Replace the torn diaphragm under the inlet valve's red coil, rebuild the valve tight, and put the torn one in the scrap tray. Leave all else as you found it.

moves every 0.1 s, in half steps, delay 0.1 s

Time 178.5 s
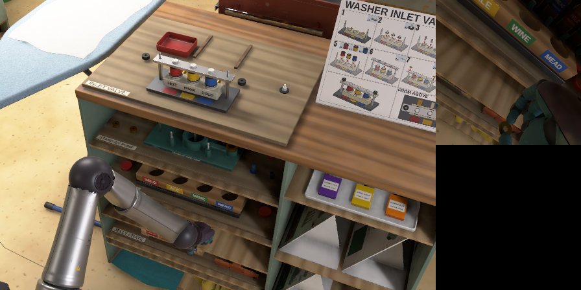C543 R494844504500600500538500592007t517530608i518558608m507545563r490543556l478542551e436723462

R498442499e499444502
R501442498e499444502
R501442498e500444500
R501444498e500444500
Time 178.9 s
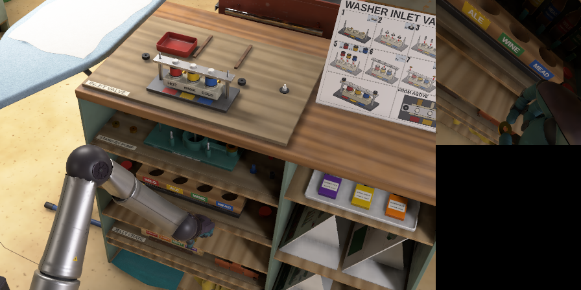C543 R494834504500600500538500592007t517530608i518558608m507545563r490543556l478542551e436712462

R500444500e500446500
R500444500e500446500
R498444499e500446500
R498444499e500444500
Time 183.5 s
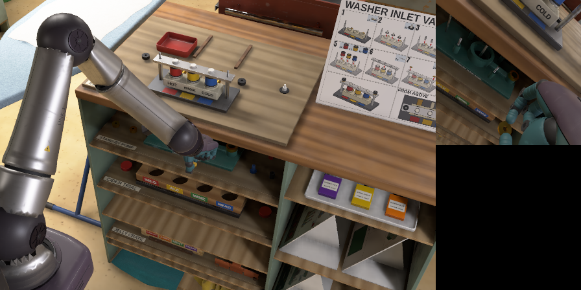C543 R494752504500600500538500592007t517530607i519558609m507545563r490543556l478542551e436630462

R501442498e500444500
R500444497e500446500
R500446497e500446500
R498446499e499446502
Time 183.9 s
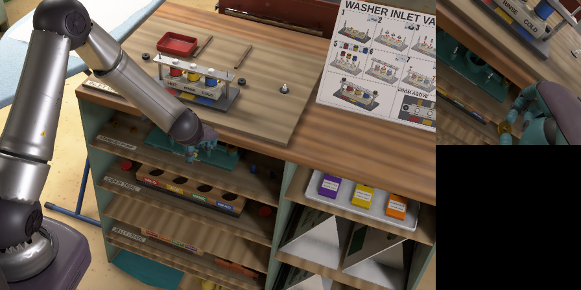C543 R494743504500600500538500592007t517530607i519558609m507545563r490543556l478542551e436622462

R498442499e500444500
R498442499e499444502
R501444498e500444503
R501442498e502444501
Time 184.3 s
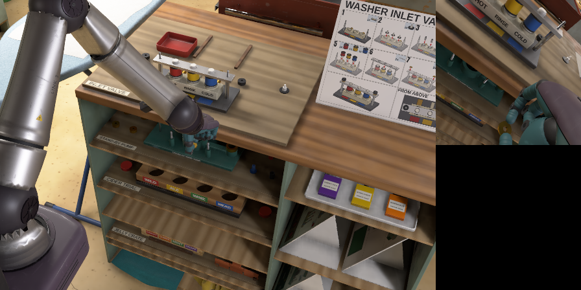C543 R494734504500600500538500592007t517530607i519558609m507545563r490543556l478542551e436613462

R501440498e500442500
R500442497e500444500
R500442497e500444500
R500444497e500444500
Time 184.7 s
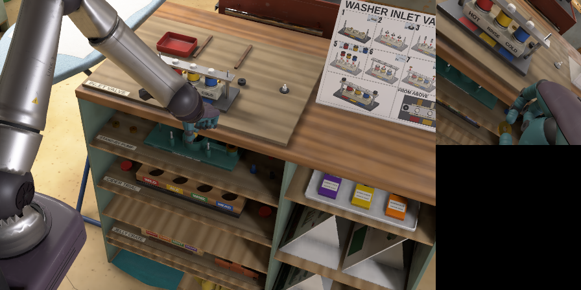C543 R494727504500600500538500592007t517530607i519558609m507545563r490543556l478542551e436606462

R500444497e500444500
R500444497e500446500
R500444497e500446500
R498444499e499446502
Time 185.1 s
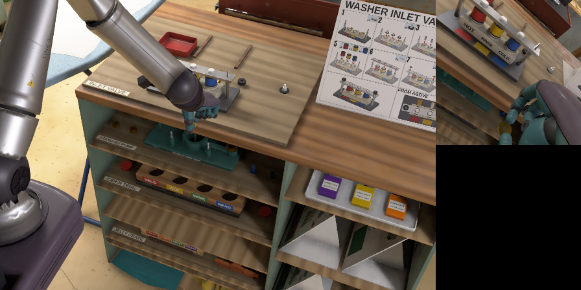C543 R494717504500600500538500592007t517530607i519558609m507545563r490543556l478542551e436595462

R498444499e500446503
R500442500e500444503
R501444498e502444504
R501450498e502448507
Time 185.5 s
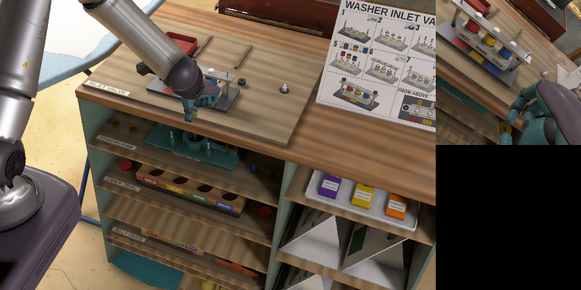C543 R494708504500600500538500592007t517530607i519558609m507545563r490543556l478542551e436586462

R500460497e502458507
R500470497e501470506
Re500482503
hold
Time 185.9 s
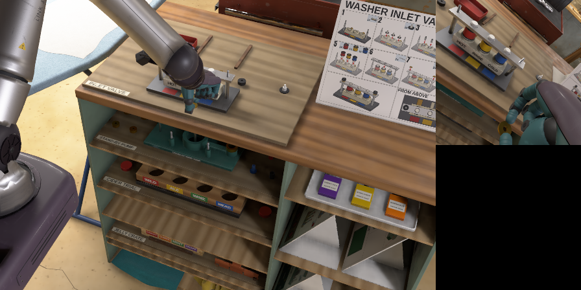C543 R494703504500600500538500592007t517530607i519558609m507545563r490543556l478542551e436581463

hold
hold
hold
B505500500
B514500500
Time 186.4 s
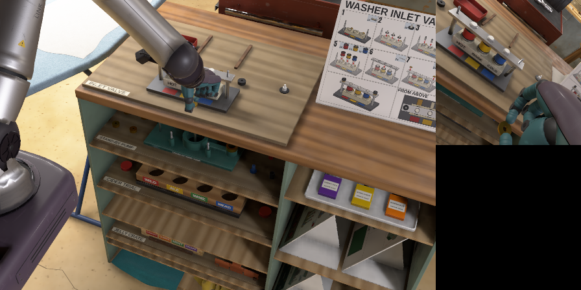C543 R494703504500600500538500592007t517530607i519558609m507545563r490543556l478542551e436580463

B525500500
B535500500
B544500500
B552500500
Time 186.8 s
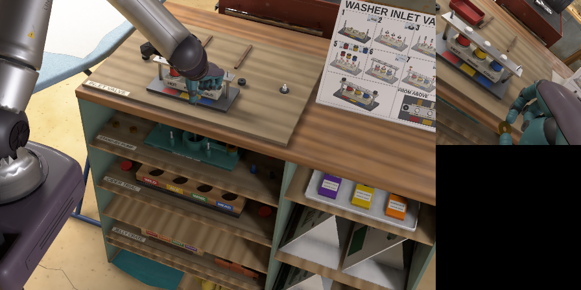C543 R497702515500600500538500592007t517530607i519558609m507545563r490543556l478542551e441581477

B557500499
B560501499
B561501500
B560500500
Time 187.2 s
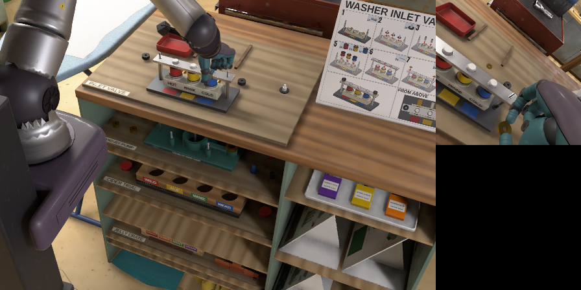C543 R505703540500600500538500592007t517530607i519558609m507545563r490543556l478542551e448580501

B557500500
B551500500
B544500500
B535500500
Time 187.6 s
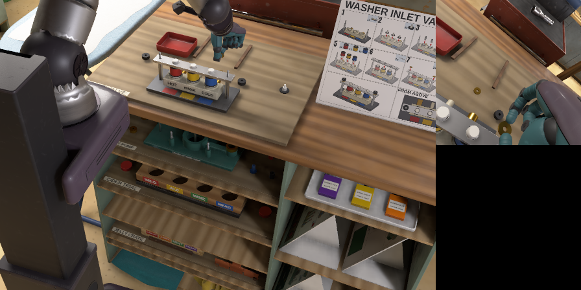C543 R511703560500600500538500592007t517530607i519558609m507545563r490543556l478542551e453580518

B525500500
B514500500
hold
hold
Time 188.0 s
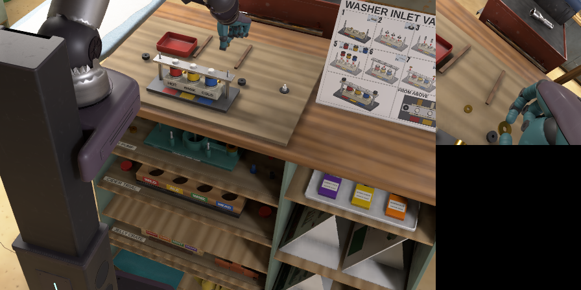C543 R515703571500600500538500592007t517530607i519558609m507545563r490543556l478542551e457580529

hold
hold
hold
hold
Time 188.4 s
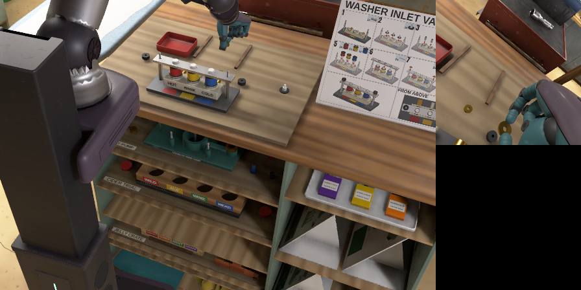C543 R515703571500600500538500592007t517530607i519558609m507545563r490543556l478542551e457580529

hold
hold
R500494497
R501492498500498500500
R508494499500488500500
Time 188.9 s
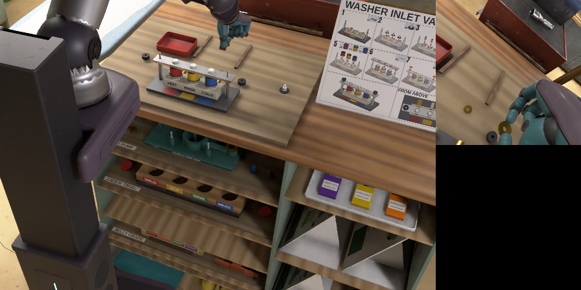C543 R515702571500600500538500592007t517530607i519558609m507545563r490543556l478542551e457580529

R520504500500476500500
R536532499500460500500
R553564499500450500500
R566592499500442500500
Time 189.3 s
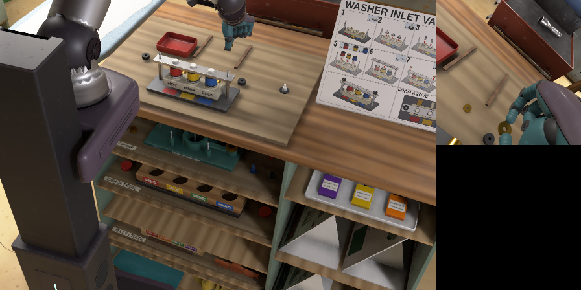C543 R519706571500600500522500598007t517530607i519558609m507545563r490543556l478542551e464585531

R574608500502438501500
R577616500502434501500
R577616497502434501500
R565608496502440501500
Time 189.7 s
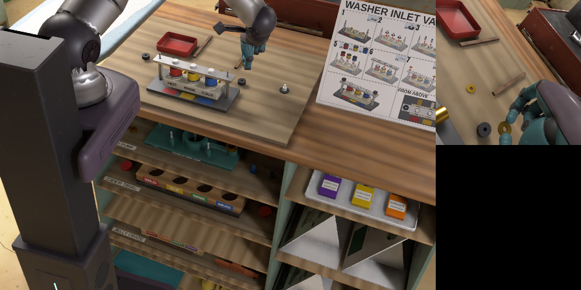C543 R530721572500600499491501600007t517530608i519558609m507545563r490543556l478542551e477600534

R552594493503448500500
R532574496503462500500
R517556497501476498500
R506534499
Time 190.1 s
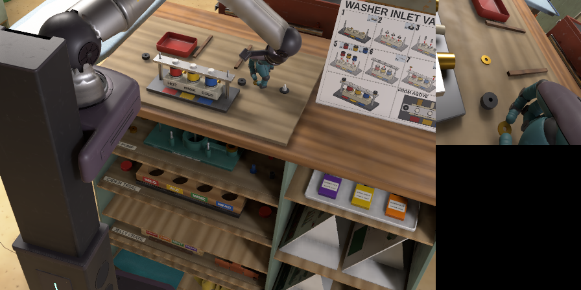C543 R538737572500600500464500593007t517530608i519558609m507545563r490543556l478542551e491623533

hold
hold
hold
hold
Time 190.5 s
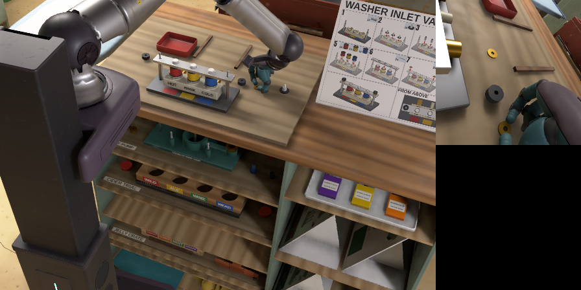C543 R538739572500600500462500592007t517530608i519558609m507545563r490543556l478542551e492626533

hold
R498500496
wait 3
Rt501503498i501493496
Rt500501500i500498499
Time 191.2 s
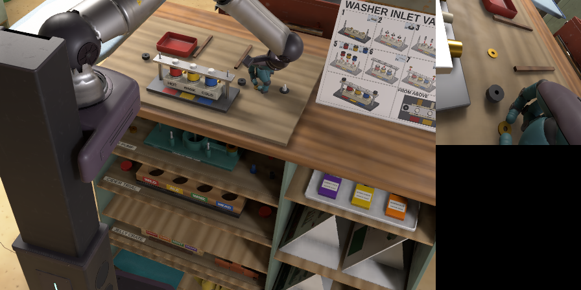C543 R538739572500600500462500592007t517530608i519558608m507545563r490543556l478542551e492625533

Rt500499500i500501500
Rt500496501i500503500
Rt500494500i500505500
Rt500494499i499509499m500499505r500499502l500499504
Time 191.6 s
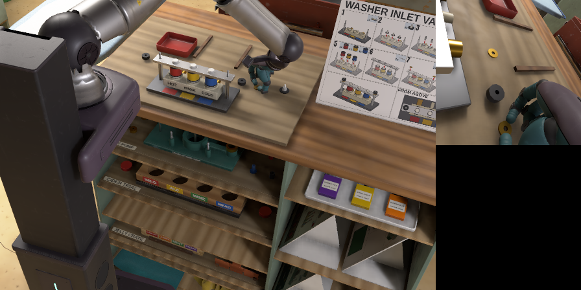C543 R538739572500600500462500592009t517528608i519560608m507545563r490543556l478542551e492626533

Ri499506499m500499506r500498506l500499503
Rt500500499m500500506r500499504l501498506
R498494499i499502500m499500506r500499503l500499503
R497470498m499499505r500500502l500500503
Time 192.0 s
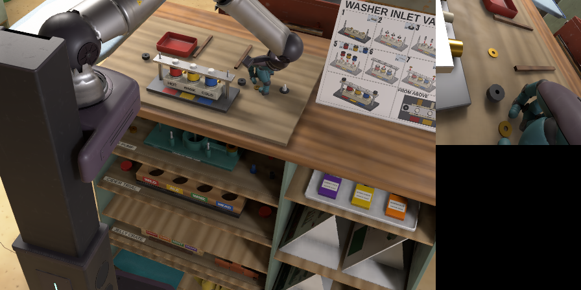C543 R538739572500600500462500592017t517524607i518567608m507544569r490541561l478540556e492626533

R497446498m500499504l500500502
R498448499m500500502r500500502
R498464499r500500502
Rl501500501
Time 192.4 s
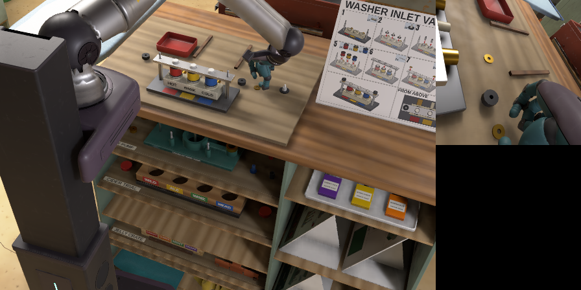C543 R538733571500600500462500592016t517525606i517569608m506543574r490541563l478540558e490621533

Rr500500502
Rl500500501
hold
Rr500499501
Rt500498504i499504506m500500504
Rt500488513i500515515m499504522
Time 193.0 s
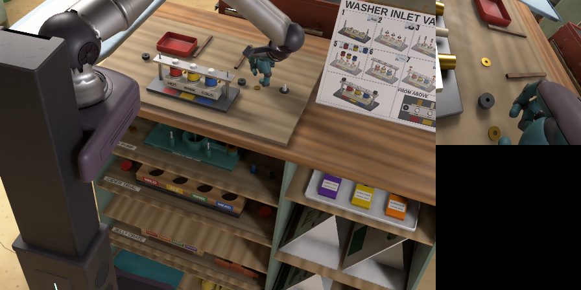C543 R538732572500600500462500592016t517525606i517569608m506544574r490541566l478540559e490620533

Rt500475517i501529516m499526543
Rt499468512i506529510m500552545
Ri506520502m501556528
Rt498488500i505508499m501536508
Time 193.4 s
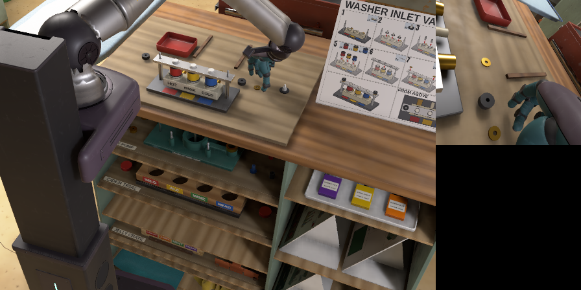C543 R538732572500600500462500592066t517502624i518598625m505566617r490540566l478540559e490620533

Rt498495499m501517500
hold
hold
R488478496500508500500t500506501i500495501m500495499
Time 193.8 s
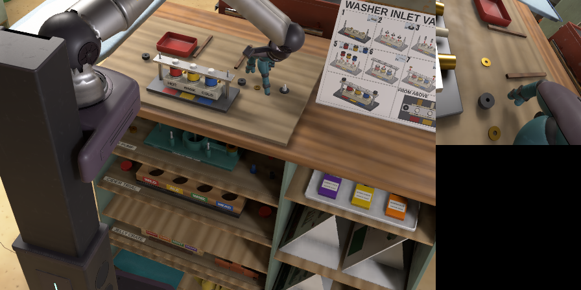C543 R538732572500600500462500592096t515489623i523606624m506605626r490540566l478540559e490620533

R475456494500518500500t500511501i500488501m500489499
R456428492500530500500t500513501i500487501m500489500
R443410490500538500500t500512500i501489500m500487500
R432398487500542500500t500512500i501489500m500488500
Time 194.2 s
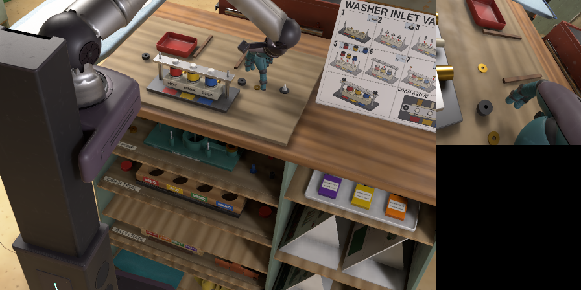C543 R536727571500600500469500595082t515499624i523594626m506596625r490540566l478540559e486613534

R426394486500544500500t500512500i500490500m500488500
R423402486500544500500t500506500i500489500m500489500
R423418486499542502500t500504500i500496500m500495500
R428446487499536502500t500503500i500496500m500496500
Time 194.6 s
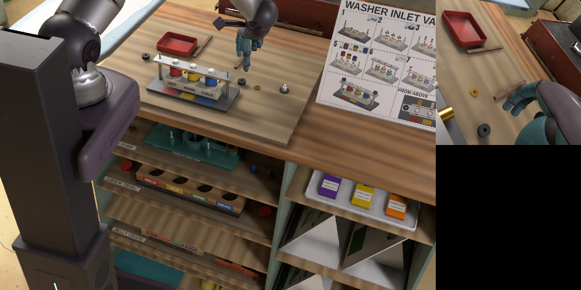C543 R525711569500600500492500600055t515512625i524581626m506581625r490540566l478540559e473593532

R431470486499530502500t500503500
R421492486500530500500t500499500i500499500m500499500
R405504485500534500500t500504500i500497500m500497500r500500499
R390512481500538500500t500500499i500499500m500499500r499500500
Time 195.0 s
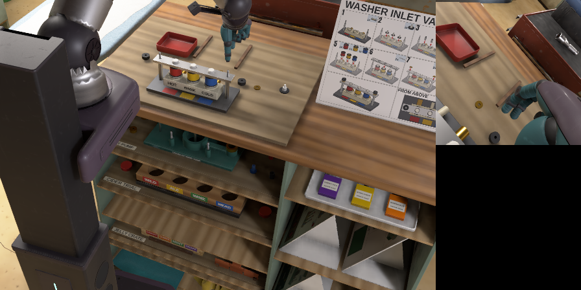C543 R512704567500600501513499599049t515514625i524578626m506578625r490540566l478540559e460581529

R387514479500540500500t500505500i500497500m500498500r500500499e409476505
R401514479499536502500t500501500i500501500m500501500r500500501
R421512482497528500500
R452508487498518499500t500499500
